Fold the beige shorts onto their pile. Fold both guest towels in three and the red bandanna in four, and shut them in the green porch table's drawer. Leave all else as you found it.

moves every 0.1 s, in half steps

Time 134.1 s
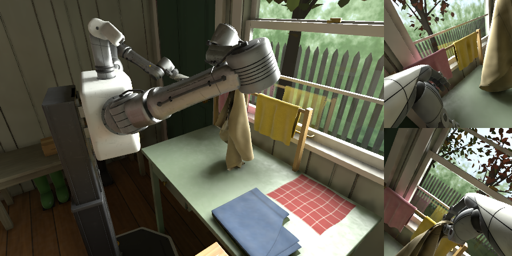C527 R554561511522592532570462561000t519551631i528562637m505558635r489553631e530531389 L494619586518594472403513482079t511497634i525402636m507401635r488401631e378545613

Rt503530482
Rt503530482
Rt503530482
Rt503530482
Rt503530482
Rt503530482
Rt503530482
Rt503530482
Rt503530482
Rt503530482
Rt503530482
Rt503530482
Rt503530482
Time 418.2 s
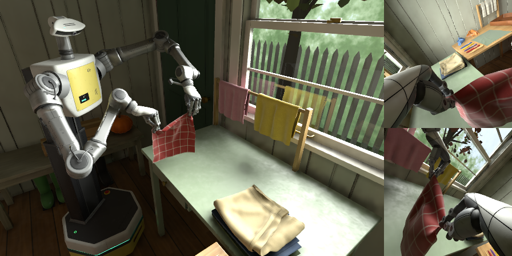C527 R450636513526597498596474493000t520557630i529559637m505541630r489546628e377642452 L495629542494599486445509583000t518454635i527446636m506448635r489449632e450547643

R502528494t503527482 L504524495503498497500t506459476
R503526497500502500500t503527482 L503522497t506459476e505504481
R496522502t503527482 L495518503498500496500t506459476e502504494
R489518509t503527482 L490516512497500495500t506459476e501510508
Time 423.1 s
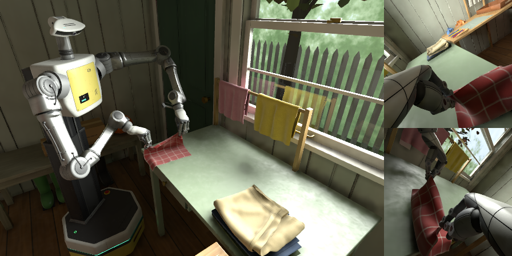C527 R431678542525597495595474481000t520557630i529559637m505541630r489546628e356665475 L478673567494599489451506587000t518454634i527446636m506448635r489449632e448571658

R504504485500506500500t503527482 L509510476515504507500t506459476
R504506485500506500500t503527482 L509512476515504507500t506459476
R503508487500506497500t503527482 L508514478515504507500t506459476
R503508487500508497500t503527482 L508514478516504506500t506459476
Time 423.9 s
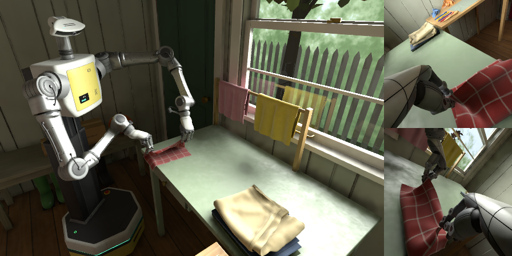C527 R434682536526596492592473472000t520557630i529559637m505541630r489546628e354666475 L482681559482598512458481589000t518454634i527445636m506448636r489449632e456569634

R503508487500506497500t503527482 L508514478516504506500t506459476e508518447
R502510488500506500500t503527482 L505516481513504506500t506459476e507518451
R503510490500506500500t503527482 L505514481512504505500t506459476
R502510491498506499500t503527482e504502498 L506516484512502505500t506459476
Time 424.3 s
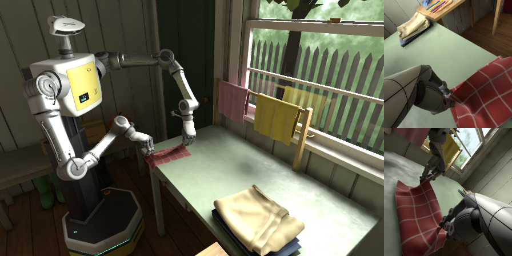C527 R435684533526596491591472468000t520557630i529559637m505541630r489546628e353665474 L484684555477595523462470587000t518454634i527445636m506448636r489449632e457572623

R502510491498506499500t503527482 L506516484512502505500t506459476
R503508490501506498500t503527482 L506516484512502505500t506459476
R502508491501504498500t503527482 L503516484513502503500t506459476
R501508490498504499500t503527482 L503516484513502503500t506459476
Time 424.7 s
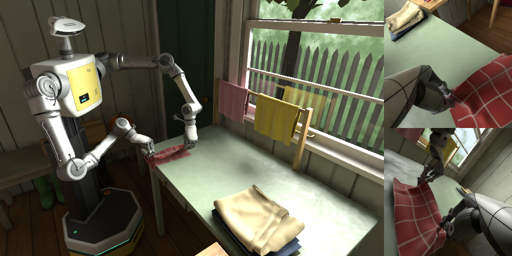C527 R436686531526596490589472464000t520557630i529559637m505541630r489546628e353666474 L485688552474591531464461585000t518454634i527445636m506448636r489449632e457576614

R502508491498506499500t503527482 L504514485512504505500t506459476
R502506494500506500500t503527482 L503512490512504505500t506459476
R501504496500506500500t503527482 L502510491512502505500t506459476
R500502497t503527482 L501506493509500502500t506459476
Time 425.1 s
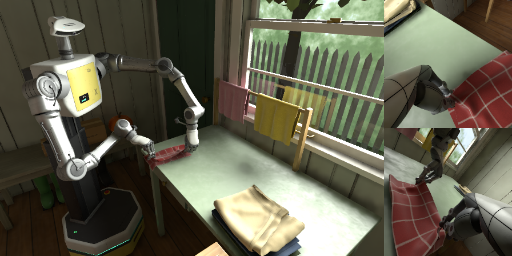C527 R437688530526596488587471461000t520557630i529559637m505541630r489546628e352666475 L487691550471587540468452581000t518454634i527445636m506448636r489449632e456581605

Rt503527482 Lt506459476
Rt503527482 Lt506459476
Rt503527482 Lt506459476
Rt503527482 Lt506459476
Rt503527482 Lt506459476
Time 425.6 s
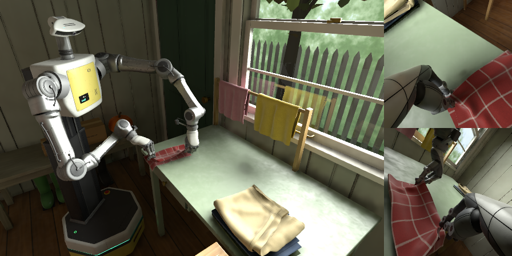C527 R437688530526596488587471460000t520557630i529559637m505541630r489546628e352666475 L487692549471586541468451581000t518454634i527445636m506448636r489449632e456581604

Rt503527482 Lt506459476
R500500500t503527482 Lt506459476
Rt503527482 Lt506459476
Rt503527482 Lt506459476
Rt503527482 Lt506459476
Rt503527482 Lt506459476
Rt503527482 Lt506459476
R497500503500502500500t503527482 L499500502502502501500t506459476
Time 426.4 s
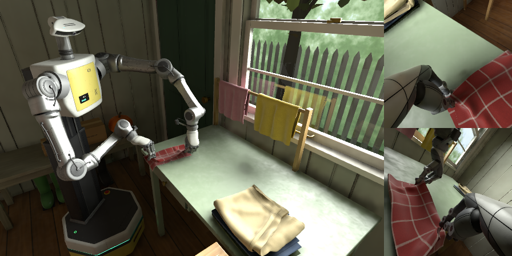C527 R437689530526596488587471460000t520557630i529559637m505541630r489546628e352666475 L487692549471586541468451581000t518454634i527445636m506448636r489449632e456581604

R499502504500504500500t503527482 L500502503503502503500t506459476
R499504507t503527482 L500504503504500501500t506459476
R499506507500502500500t503527482 L503504503504500501500t506459476
R498506506498504499500t503527482 L503502503504500501500t506459476
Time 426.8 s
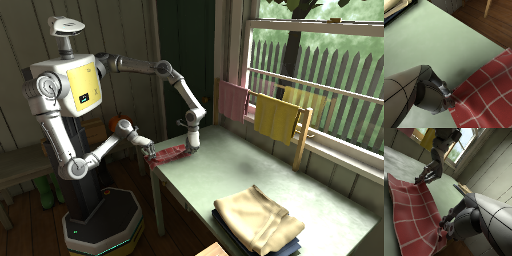C527 R437690531526596487586471458000t520557630i529559637m505541630r489546628e352667477 L488693550469585544469448579000t518453634i527445636m506448636r489449632e455584602

R497504503t503526483i489470485r500501501 L500502503504500501500t505460477
R497500503501502498500t501516491i492479491m500505502r500505502 Lt503472486i494517492m499507495r500497500
Rt498496500i495492496m501510503r500510502 L497498500t500492496i497502498m500497498r500492500
R499498502500500500500t497484503i499500497m501515504r500509501 Lt499506500i499493500m500491500r500489501
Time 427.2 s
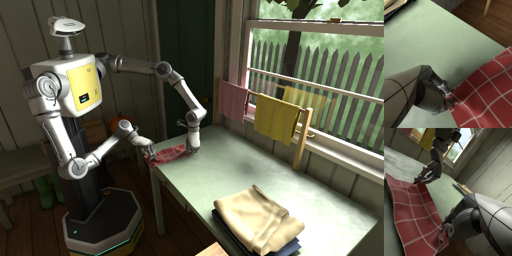C527 R437690531526596487585471457000t519553631i524561637m506547631r489553630e352667479 L488693550469584545469446579000t518453633i527443636m506445635r489443632e455584601

Rt497485503i502500498r500510501 Lt499509500i497491500m501491500r500492500
Ri500501499m501512504r500507501 Lt498510501i498496499m501493501
Rm500509503r500505501 Lt499505500m500498500
Lt500500501i500501500
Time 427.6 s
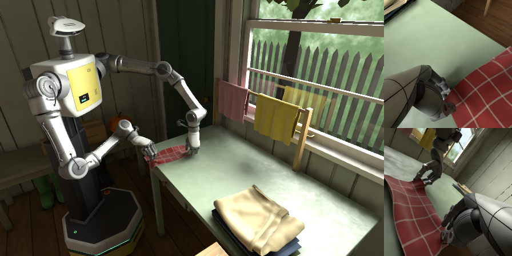C527 R437690531526596487585471457005t517540634i525562635m506561635r489562631e352667479 L488693550469584545469446579009t516462634i524437635m506437635r489438632e455584601

Rt500497500i500502500m500504500r500503500 Lt500502500i500498500m500498500r500497500
Rt499497500i500503500m500504500r500503500
Ri500502500m500502500 L498496499t500501500
R498498499t499496500i500504500m500504500r500504500 Lt499504500i500496500m500496500r500496500
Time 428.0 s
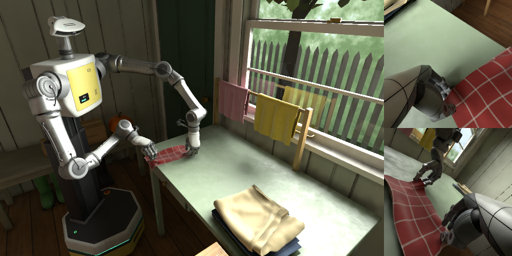C527 R437690531526596487585471457012t516537634i525564635m506564635r488565631e352667479 L488693550469584545469446579012t516464634i525435635m507435635r489435632e455584601

R498496499t500498500i500502500m500502500r500502500 L498496499t500502500i500498500m500498500r500498500
Rt499495500i500505500m500505500r500505500 L498496499t499505500i500495500m500495500r500495500
R497496500t500498500i500502500m500502500r500502500 L500494497t500502500i500498500m500499500r500498500
R497494500t499495500i500505500m500505500r500505500 L502494494t499504500i500496500m500496500r500496500
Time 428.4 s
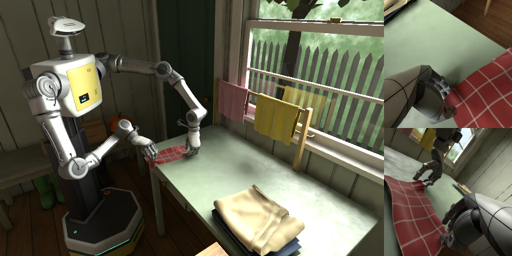C527 R437690531526596487585471457020t516533634i525569635m506569635r488569631e352667479 L488693549469584545469446579021t516468634i525431635m507431635r488430632e455584600

R496490499t500498500i500502500m500502500r500502500 L505496491498500499500t500502500i500499500m500499500r500499500
R496486499t499495500i500505500m500505500r500505500 L506496490496500499500t499504500i500496500m500495500r500496500
R497486497t500498500i500502500m500502500r500502500e509496495 L507496488496500499500t500501500i500498500m500498500r500499500
R497484497t499495500i500504500m500505500r500504500e511496493 L509496486497500497500t499504500i500496500m500496500r500496500
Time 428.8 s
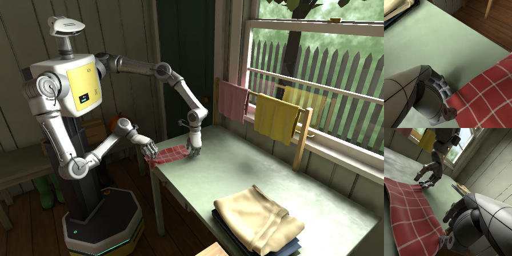C527 R437687531526596487585471457029t515528634i525573635m506573635r488574631e353667478 L490692547470585543469448580027t515471634i525427635m507427635r488427632e455586599

R494482498t500498500i500502500m500502500r500501500 L507498485497500497500t500502500i500499500m500499500r500498500
R494482498t499495500i500505500m500504500r500504500 L506496487t499505500i500496500m500496500r500495500
R495482496t500498500i500502500m500501500r500502500 L506492490496498499500t500501500i500499500m500499500r500499500
R494480495500496500500t499496500i500504500m500504500r500504500 L504484495491496495500t499504500i500496500m500496500r500496500
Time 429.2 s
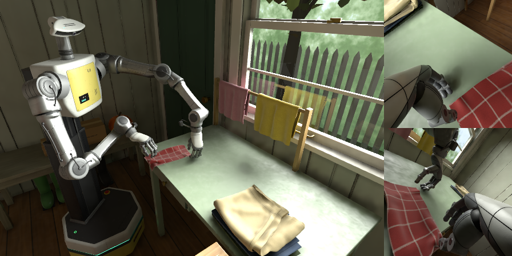C527 R436683530526596487585471457037t514524634i525577635m506577635r488578631e354667478 L492691544470587540468451581034t514475634i525424635m507424635r488423632e454587598

R491478492500492500500t500498500i500501500m500502500r500502500 L504476501486494491500t500501500i500499500m500499500r500499500
R489474491500490500500t500497500i500503500m500503500r500503500 L502466501485494493500t499504500i500496500m500496500r500496500
R489472488500490500500 L502460501485492493500t500501500i500499500m500499500r500499500
R489472485500492500500t500498500i500502500m500502500r500502500e503488471 L503456500484492492500t499504500i500496500m500496500r500497500
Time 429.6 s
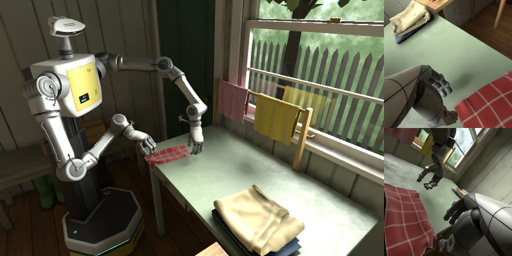C527 R434678528527596489588471463043t514521634i525581635m506580635r488581631e353666473 L494684543474592529460462584040t514478634i525421635m507421635r488420632e456580606

R489472485500492500500t500498500m500502500r500502500 L502458501485492493500t500501500i500499500m500499500r500499500
R489474488500490500500t500498500i500502500m500502500r500502500 L503458503485494493500t500503500i500497500m500497500r500497500
R491476489500490500500t500498500 L502462504485494493500t500501500i500499500m500499500r500499500
R492480491500492500500t500498500i500502500m500502500r500502500 L500468503485492493500t500503500i500497500m500497500r500497500
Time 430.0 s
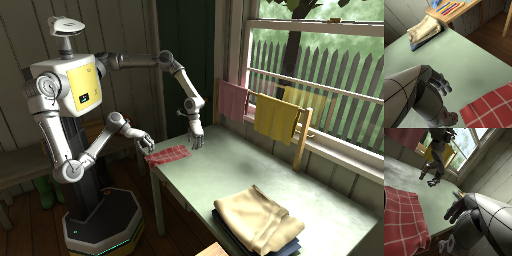C527 R432673525528596491591471470047t513519634i525583635m507583635r488583631e353663468 L495676543479596518454474585046t514480634i525418635m507418636r488417632e457572614

R494484492500492500500 L500476503487492494500i500498500
R495490496 L499486502493496496500m500499500
hold
hold
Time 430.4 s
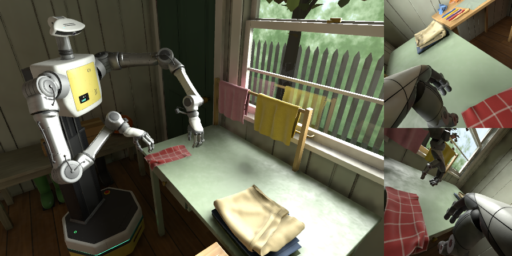C527 R432671525528596492592471472049t513518634i525583635m507584635r488584631e352662465 L495674543481597512451480585049t513482634i525416635m507416636r488415632e457569619

R498500499500500497500
R494504501498494490500t500499500i500501500m500501500r500501500
R492508504498488483500t500498500i500502500
R489512504499484479500m500501500r500502500
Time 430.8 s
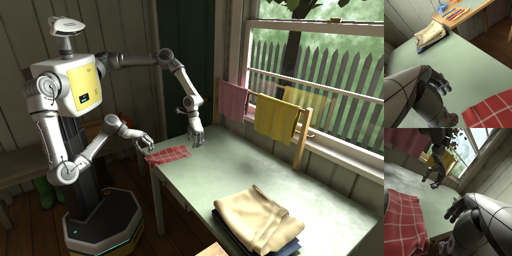C527 R431673525536593493590463478052t513517634i525585635m507585635r488585631e349662462 L495674543481597513452479585049t513482634i525416635m507416636r488415632e457570619

R489516504501484477500m500501500e469484456
R489518504499484479500t500498500i500501500m500502500r500502500
R489520507499484479500i500501500
R488522508499484479500t500498500i500502500m500502500r500502500
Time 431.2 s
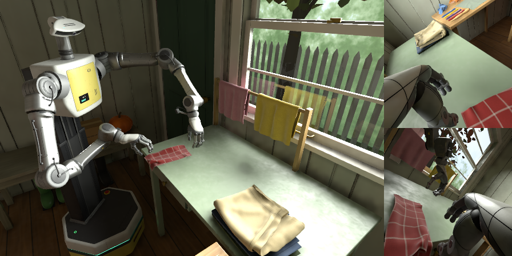C527 R430676526552586497585449488055t513515634i525586635m507587635r488587631e342659454 L495674543481597513452479585049t513482634i525416635m507416636r488415632e457570619

R486522507501484477500
R488522505501484477500t500498500i500502500m500501500
R488524505499484479500m500501500r500501500
R489524507499484479500t500498500i500502500m500502500r500502500e495482475
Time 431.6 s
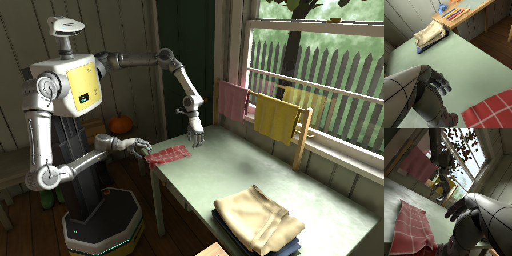C527 R428680528563577503577437497058t513514634i525588635m507588635r488588631e336657449 L495674543481597513452479585049t513482634i525416635m507416636r488415632e457570619

R491524505499482479500e499482476
R491522505499482479500t500498500i500502500m500502500e501484480
R491520505499484479500r500501500e507486482
R493518505499484479500t500498500i500502500m500502500r500502500
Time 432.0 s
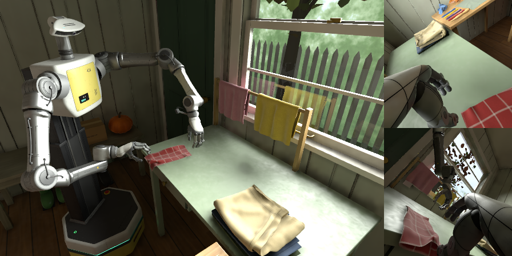C527 R427685529574566510566425507062t512512634i525590635m507590635r488590631e336653445 L495674543481597513452479585049t513482634i525416635m507416636r488415632e457570619

R496518502498486480500
R503514503500490487500
R513510506
R520506507
